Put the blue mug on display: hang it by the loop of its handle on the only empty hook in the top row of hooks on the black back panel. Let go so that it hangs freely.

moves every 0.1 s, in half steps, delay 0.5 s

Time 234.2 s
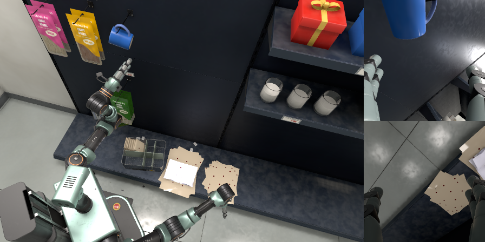C557 R574870345500600500449500586126t500425646i512574647m488574647e509838306 L450714458554461575525422442126t500576645i512426646m488426647e422810443

L497500478
hold
hold
hold
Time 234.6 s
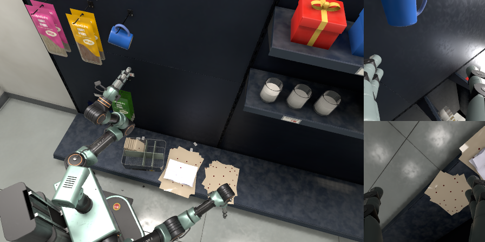C557 R574870344500600500449500586126t500425646i512574647m488574647e509838306 L450715447554463576525421444126t500576645i512426646m488426647e439806433

hold
hold
L498498500
hold
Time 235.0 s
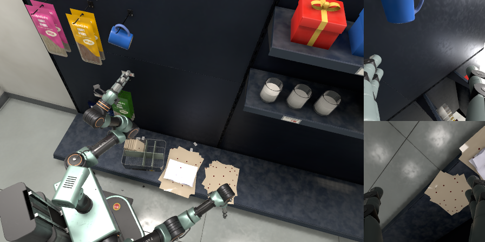C557 R574870344500600500449500586126t500425646i512574647m488574647e509838306 L450715444554464576525421444126t500576645i512426646m488426647e443805429

hold
hold
hold
hold
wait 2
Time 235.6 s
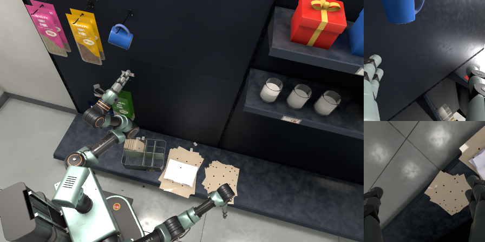C557 R574870344500600500449500586126t500425646i512574647m488574647e509838306 L450715444554464576525421444126t500576645i512426646m488426647e442805429

hold
hold
hold
hold
